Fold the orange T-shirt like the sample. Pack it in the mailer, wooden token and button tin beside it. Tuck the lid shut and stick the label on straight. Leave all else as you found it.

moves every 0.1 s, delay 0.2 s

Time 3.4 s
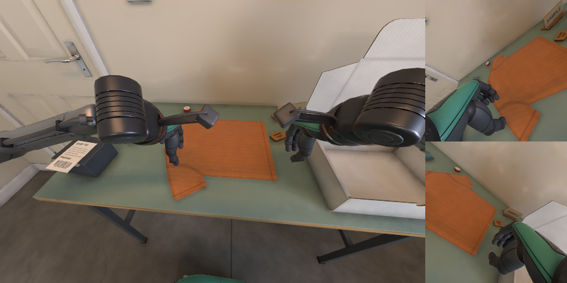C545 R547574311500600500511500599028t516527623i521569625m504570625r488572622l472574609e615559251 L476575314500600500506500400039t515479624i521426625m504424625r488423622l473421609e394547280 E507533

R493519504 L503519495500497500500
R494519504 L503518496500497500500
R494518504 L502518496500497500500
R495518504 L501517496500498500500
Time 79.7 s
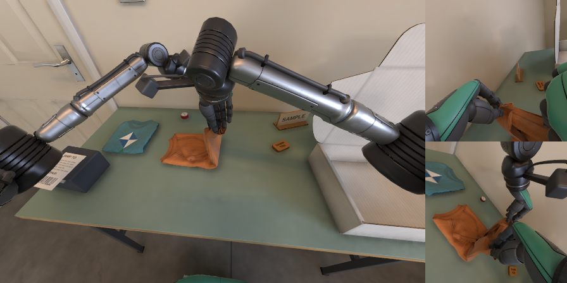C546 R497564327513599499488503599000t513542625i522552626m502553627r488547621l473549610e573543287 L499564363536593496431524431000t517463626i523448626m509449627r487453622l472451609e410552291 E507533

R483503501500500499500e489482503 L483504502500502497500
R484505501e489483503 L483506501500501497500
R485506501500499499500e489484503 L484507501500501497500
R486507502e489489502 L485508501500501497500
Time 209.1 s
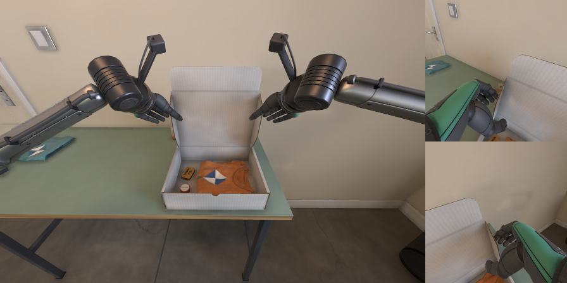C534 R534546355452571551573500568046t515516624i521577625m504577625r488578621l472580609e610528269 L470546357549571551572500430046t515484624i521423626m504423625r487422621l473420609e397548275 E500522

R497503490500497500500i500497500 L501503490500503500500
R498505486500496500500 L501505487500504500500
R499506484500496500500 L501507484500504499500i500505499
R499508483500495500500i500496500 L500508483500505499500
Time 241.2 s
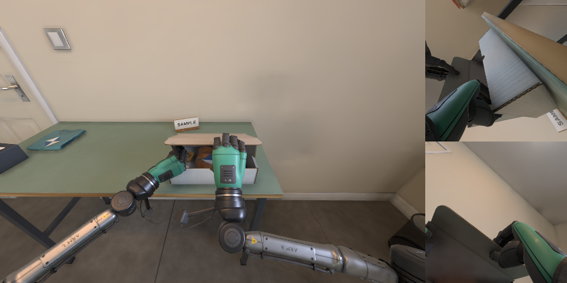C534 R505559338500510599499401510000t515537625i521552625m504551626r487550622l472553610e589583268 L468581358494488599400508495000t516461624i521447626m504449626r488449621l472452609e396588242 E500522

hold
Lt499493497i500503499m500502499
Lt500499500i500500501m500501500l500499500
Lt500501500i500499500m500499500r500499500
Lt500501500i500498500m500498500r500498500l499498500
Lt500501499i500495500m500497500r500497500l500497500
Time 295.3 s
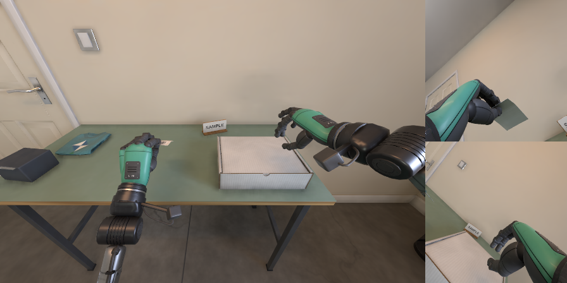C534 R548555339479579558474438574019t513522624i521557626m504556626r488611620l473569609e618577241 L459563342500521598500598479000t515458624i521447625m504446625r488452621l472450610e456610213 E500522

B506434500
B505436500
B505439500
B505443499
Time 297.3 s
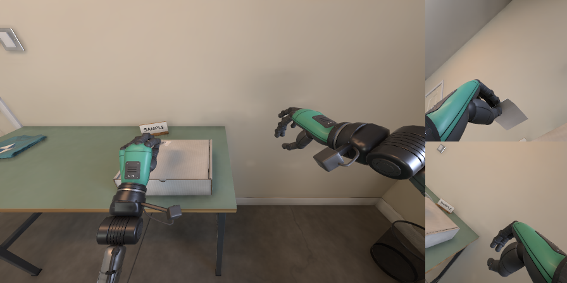C534 R548555339479579558474438574019t513522624i521557626m504556626r488611620l473569609e614578241 L459563342500521598500598479000t515458624i521447625m504446625r488452621l472450610e453610212 E500522

Lt501489496m500505498
hold
hold
R492500505499498499500t502501500i500498500m500498500r500495501 L501501502
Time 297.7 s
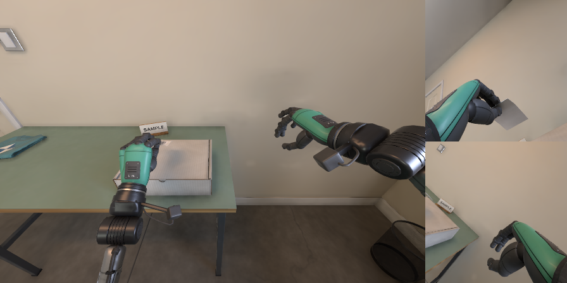C534 R548555339479579558474438574019t513522624i521557626m504556626r488611620l473569609e614578241 L459563342500521598500598479000t515458624i521447625m504447625r488452621l472450610e453610212 E500522

R484500510497496498500t502505500i500494500m500495500r500491501l500495500 L501502503
R479500513496494498500r500492501 L501503505
R477501514495493498500t501505500r500493501 L500503506
R475502514495493498500t500504500r500494500l500495500 L501503505
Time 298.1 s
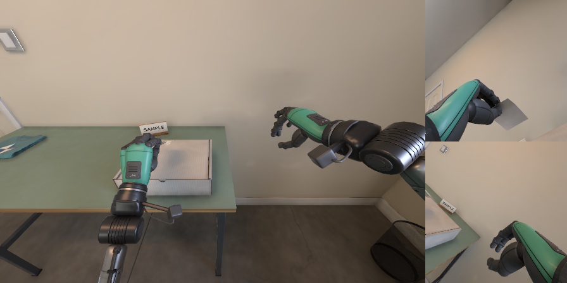C534 R542556342478581554469442575012t515525624i521553626m504552626r488603621l473565609e612577248 L459564343500521598500598479000t515458624i521447625m504447625r488452621l472450610e454610213 E500522

R473502515495493497500t500504500r500494500 L501504505
R472502516495492497500t500504500r500495500l500495500 L501504506500501500500
R470503516495492497500t500504500r500494500l500495500 L501504506
R469504516495492497500t500504500r500494500l500495500 L501505505
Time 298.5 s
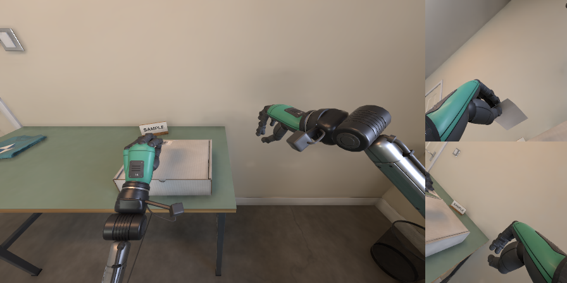C534 R531557348477586545458449575006t515530624i521551626m504551626r488596621l473560609e604576260 L459566345501521598500598479000t515458624i521447625m504447625r488452621l472450610e454611215 E500522

R468504516494491497500t500504500r500495500l500495500 L501506505
R468504516494491497500t500504500r500494500l500496500 L501505505
R467505515494491497500t500504500r500495500 L501506505
R467505515495491497500t500504500r500495500 L501506505
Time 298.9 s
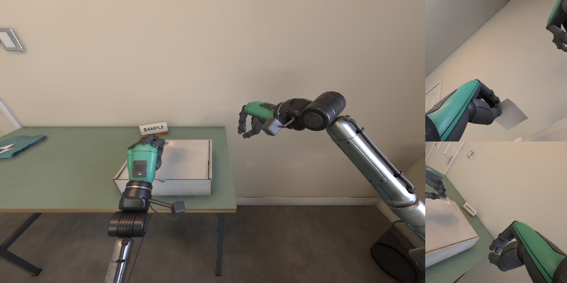C534 R520558354476590536448456573002t515534624i521551626m504551626r488590621l472555609e594573272 L460567347501521598500598479000t515458624i521447625m504447625r488452621l472450610e454611217 E500522

R467505515495492496500t500504500r500495500 L500506505
R467506514496493496500t500504500r500495500 L501506504
R467507513496493496500t500505500r500495500 L501506503
R468508512496492496500t500501499i500498499m500499499r500493500 L501506503
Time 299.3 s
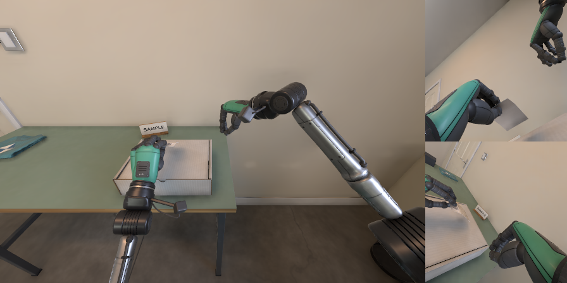C534 R506561360477594526437466569000t515538625i521551626m504551626r488583621l472553609e582569282 L460570349501521598499598479000t515458624i521447625m504447625r488452621l472450610e455611218 E500522

R469508511497493496500t501506498i499496498m500498499r500489500 L500506504
R470509511497493496500t501509496i499494497m500497498r500486500 L500506503
R471509510497494496500t500504499i499497499m500499500r500483500 L500507503
R473509509497494497500i500497499r500483500 L500506502
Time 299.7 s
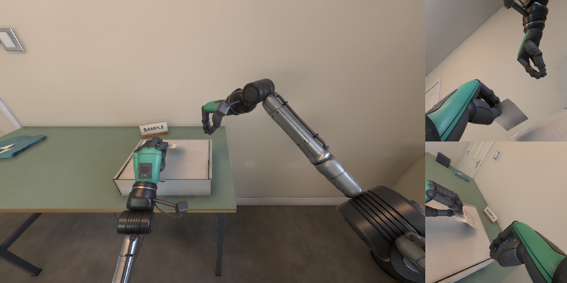C534 R493565365481596518428473564000t515540624i521551625m504550625r488573621l472553609e570564288 L460573351501521598500598479000t515458624i521447625m504447625r488452621l472450610e455610218 E500522

R475509508497494497500r500485500 L501505502
R477507507498495497500 L501505501
R480506506498496498500 L501505501e495501501
R487504503499498499500 L500503501e494501500
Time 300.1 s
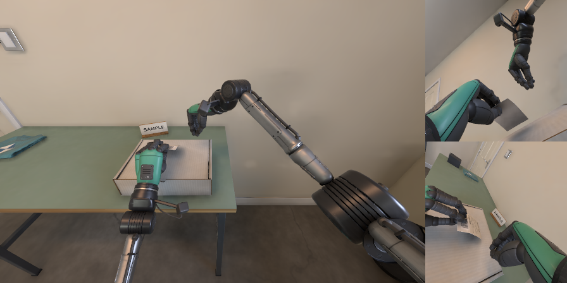C534 R482569368484598512421481558000t515541624i521551625m504550625r488554622l472553609e558558291 L461575352501521598500598479000t515458624i521447625m504447625r488452621l472450610e456610219 E500522

Le497500501
hold
R502500500500500500500
R501500500
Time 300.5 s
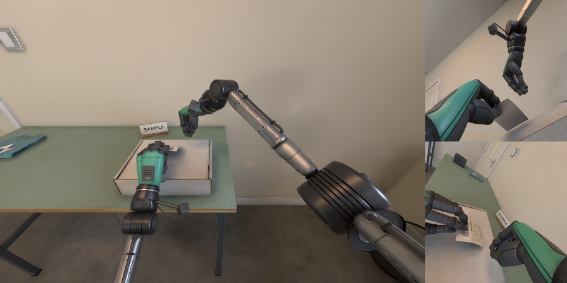C534 R477570369486598510419483556000t515541624i521551625m504550625r488551622l472553609e555557292 L461577352501521598500598479000t515458624i521447625m504447625r488452621l472450610e454611219 E500522

hold
R499499500
R495500500 L500502501500501500500
R491500501 L500505503499501500500
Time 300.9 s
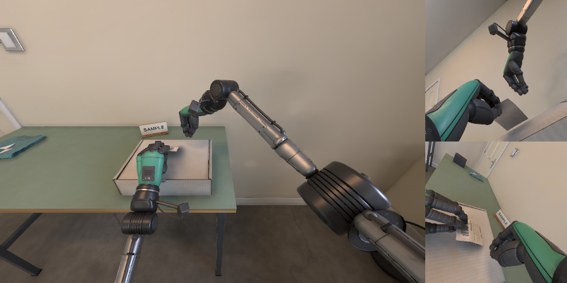C534 R478570369486598510419483556000t515541624i521551625m504550625r488551622l472553609e555557292 L461577352501521598500598479000t515458624i521447625m504447625r488452621l472450610e454611219 E500522

R488501502 L499506502497501500500
R486500502 L499505501496501500500
R486501502500500499500 L500504500494501500500
R486502502e489489502 L501503499493500500500
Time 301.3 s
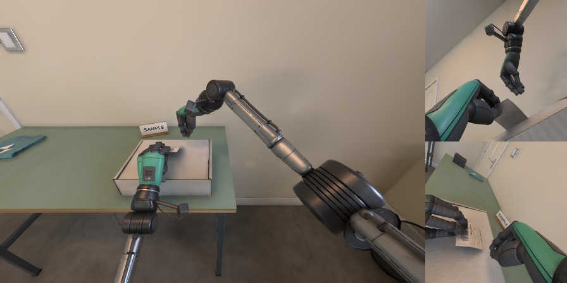C534 R473571370486599510419483556000t515541624i521551625m504550625r488551622l472553609e551555292 L460579353503524597499597476000t515458624i521447625m504447625r488452621l472450610e453611219 E500522

R486503502e491489501 L501503499492500500500
R487503501500500500500e491490502 L500503499492500500500
R488504500e491494501 L500503499492500500500
R489505501e492494501 L500503499492500500500
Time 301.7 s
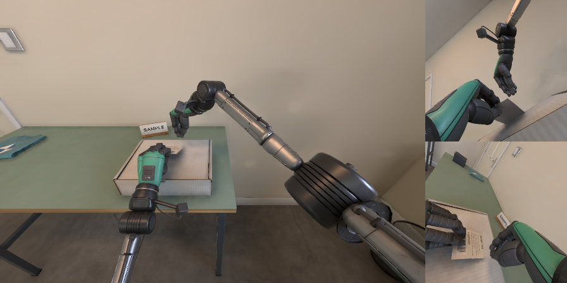C534 R468572371487599510419484556000t515541624i521551625m504550625r488551622l472553609e546551292 L461581353503533594499594467000t515458624i521447625m504447625r488452621l472450610e453611219 E500522

R489506500500500500500e492495500 L500503499492500501500e494501501
R491508500e493497499 L500503499492500501500
R491510499e494499499 L500502499493500500500
R492511499e495500499 L500502499493500500500e492501503
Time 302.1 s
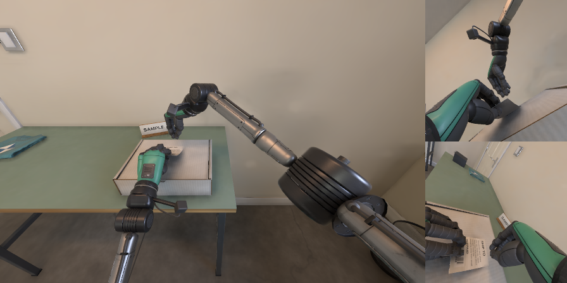C534 R463574371487599509419484556000t515541624i521551625m504550625r488551622l472553609e543549292 L460583353502544590498590456000t515458624i521447625m504447625r488452621l472450610e451611219 E500522

R493512499e497502500 L500502499493500500500
R494513499e498502500 L500502499493500500500
R495512499e499502499 L500501499494500500500e490500505
R497510498e500501499 L500500499495500501500
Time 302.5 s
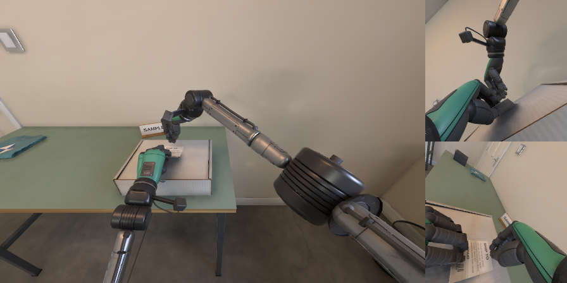C534 R460579371487599509419484556000t515541624i521551625m504550625r488551622l472553609e541549292 L461584352503553585499585447000t515458624i521447625m504447625r488452621l472450610e449611221 E500522

R498506498e500501500
hold
hold
hold
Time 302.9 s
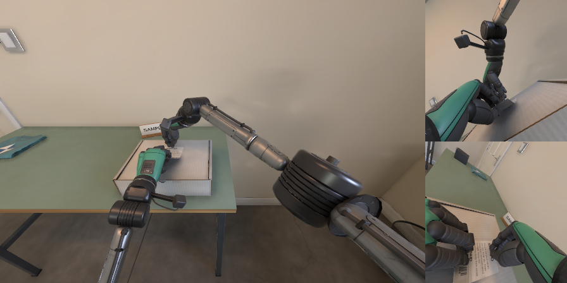C534 R459583370487599509419484556000t515541624i521551625m504550625r488551622l472553609e541550292 L460585352502557582498582443000t515458624i521447625m504447625r488452621l472450610e446611222 E500522

hold
hold
R501503500 Le496500501
R501506501
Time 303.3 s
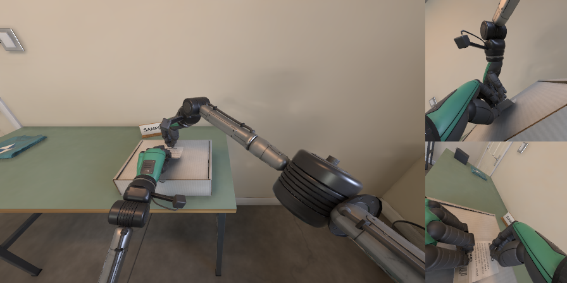C534 R459583370487599509419484556000t515541624i521551625m504550625r488551622l472553609e541549292 L460585352502557582498582443000t515458624i521447625m504447625r488452621l472450610e446611222 E500522

R501508501e501499501 Le495500501
R500507501e502498501 L500500500500499500500e496500501
R501506501e502498501 Le497500501
R500506500e501500500
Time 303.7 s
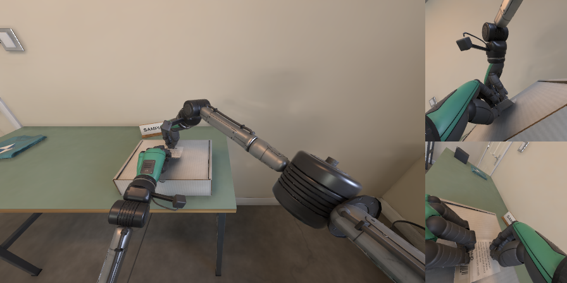C534 R459585371487599509419484556000t515541624i521551625m504550625r488551622l472553609e542549292 L460584352502557582498582443000t515458624i521447625m504447625r488452621l472450610e444611222 E500522

R500506500e501499500
R500507500t501508497i499495498m500498499
Rt502513495i499492497m500497498
hold
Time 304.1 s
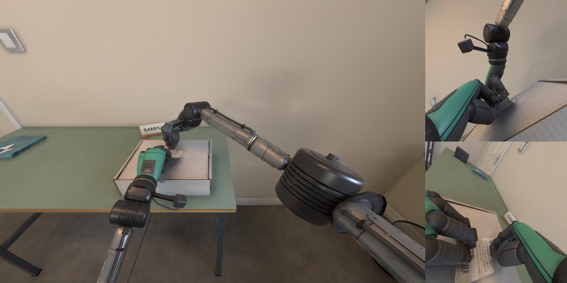C534 R459586371487599509419484556000t515542624i521551626m504550625r488551622l472553609e542549292 L460585352501557582499582443000t515458624i521447625m504447625r488452621l472450610e444611223 E500522

R499507501
Rt502511496
R499506501
R499502501t501510496i499493497 L500500501
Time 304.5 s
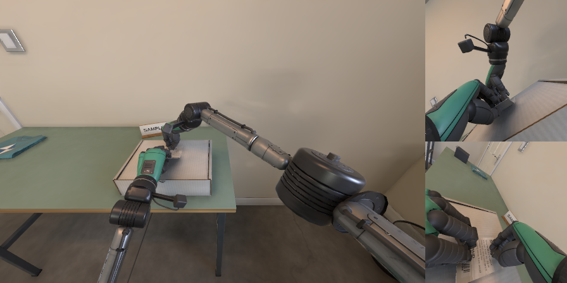C534 R459586371487599509419484556000t515543623i521551626m504549625r488551622l472553609e542549292 L460585352501557582499582443000t515458624i521447625m504447625r488452621l472450610e444611223 E500522

R499498501e501495501
R499494501e502492502
R499491499t501502499i500497499m500499500e503492502
R500492498t500499500i500499500m501500500e503493501 L500500498
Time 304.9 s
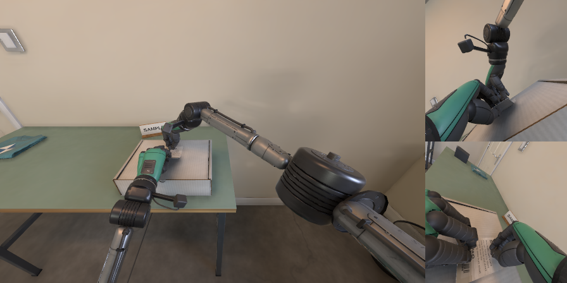C534 R459586371487599509419485556000t514543623i521551625m504549625r488551622l472553609e542547292 L461585352501557582499582443000t515458624i521447625m504447625r488451621l472450610e444611222 E500522

R500494499t500499499e502494501 L500499497e494499498
L500500496e491499498
Rt500501499 L500500496e492500498
Le496500498
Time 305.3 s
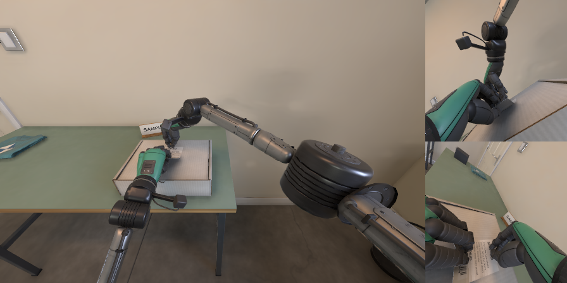C534 R459583371487599509419484556000t514541623i522551626m505549625r488551622l472553609e543545293 L460584351501557582499582443000t515458624i521447625m504447625r488452621l472450610e442611222 E500522

Rt500502500i500498499m499500500
hold
hold
Rt500503500
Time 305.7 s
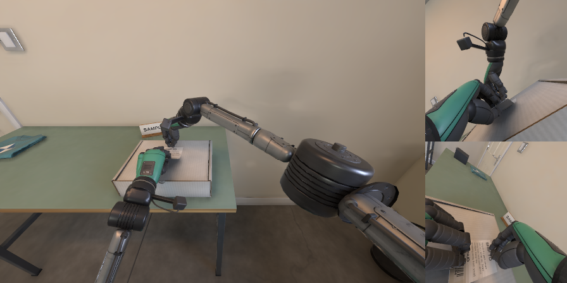C534 R459583370487599509419484556000t514541623i522551625m504549625r488551622l472553609e543545293 L461584350501557582499582443000t515458624i521447625m504447625r488452621l472450610e441611221 E500522

Lt501491497i500506498m500503498
L500499500t500497499i500502499m500501499
Rt500502499 L500497499t500501500i500499500m500499500r500499500l500499500e493499502
L500496499t500501500i500498500m500499500r500498500l500498500e490499503
Rt500502499 L500496498t500502500i500498500m500498500r500497500l500497500e490499502
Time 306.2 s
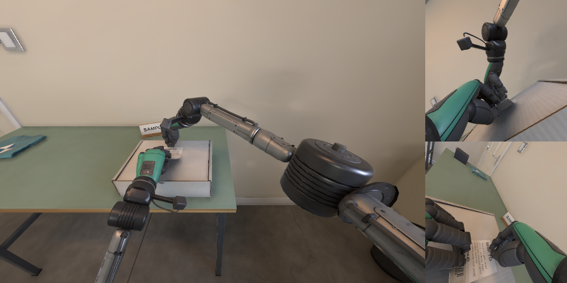C534 R459583370487599509419484556000t514541624i522551625m504550625r488551622l472553609e543545293 L460584350501557582499582443000t515459624i521447625m504446625r488452621l472450609e440611222 E500522

R500500499 L500498497t500502500i500497500m500497500r500497500l500497500e492499500
L500498494t500506500i500494500m500494500r500492500l500493500e491499497
Ri499497500 L500498490t500513500i500490500m500490500r500486501l500484500e491499493
L499497486t500514499l500487500e490499490
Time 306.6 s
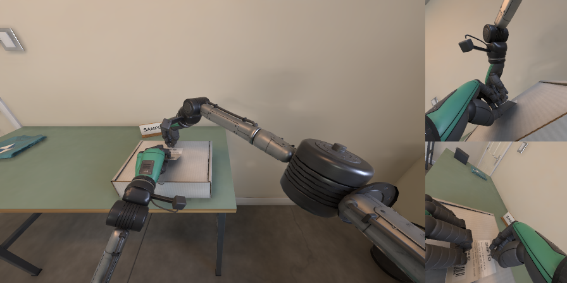C534 R459583370487599509419484556000t514541623i522551625m504550625r488551622l472553609e543545293 L460583349501557582499582443004t515462624i521443625m504443625r488447621l472446609e436611222 E500522

Rt500503500 L498496481t500512499r500492501e487498486
L497495478l501497500e488497483
L495493479
L492491481499500500500t500501500
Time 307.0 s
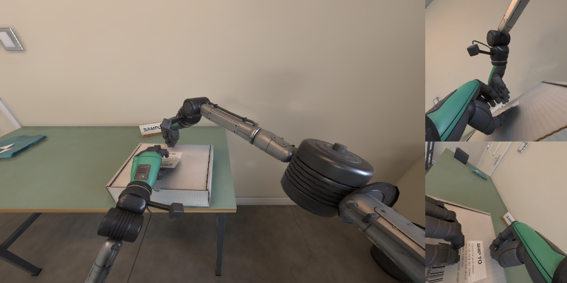C534 R459583370487599509419484556000t514541624i521551626m504550625r488551622l472553609e543545293 L460582342501557582499582443026t515476624i521435625m504435625r488435622l472433609e432610216 E500522

L486489484498499500500t500499500
L480488487498499500500t500498500
L473487490498499500500t500497501
L468486492498499500500t500496501
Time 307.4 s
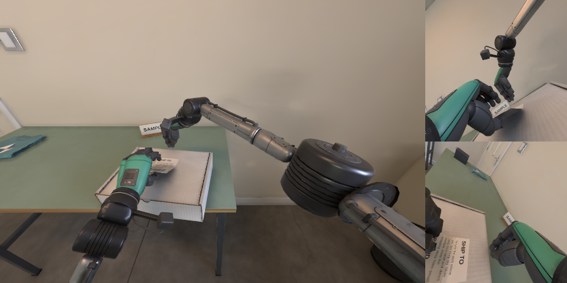C534 R459583370487599509419484556000t514542624i521551626m504550625r488551622l472553609e543545293 L454577335501559581499581441026t515477624i521435625m504435625r488435622l473432610e426608212 E500522

L466486494497499500500t500496501
L466487496497499500500
L467487498498499500500t500497500
L467488500498499500500
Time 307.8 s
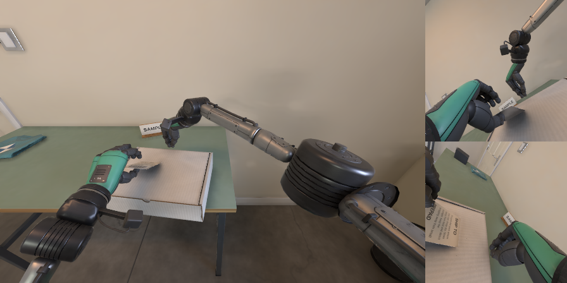C534 R459583370487599509419484556000t514542624i521551626m504550625r488551622l472553609e543545293 L439571333500562579500579438022t515472625i521435625m504435625r488435622l473432610e413603210 E500522

L468489500498500500500
L468490500498500500500
L469490500498500500500
L470491500498499500500t499500500
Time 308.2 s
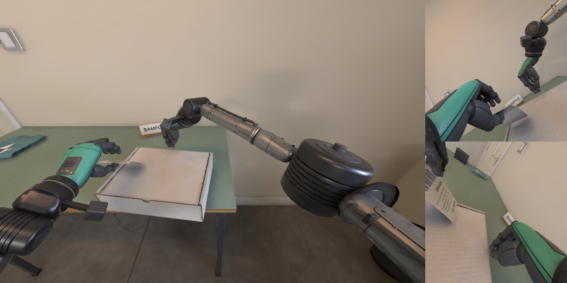C534 R459583370487599509419484556000t514542624i521551626m504550625r488551622l472553609e543545293 L428567332500564577500577436021t515471625i521435625m504435625r488435622l473432610e401595209 E500522

L471492500498499500500t499501500
Rt501503499 L473494500498500501500e482480493
L476494500498500501500e484481493
L479495500e488486495
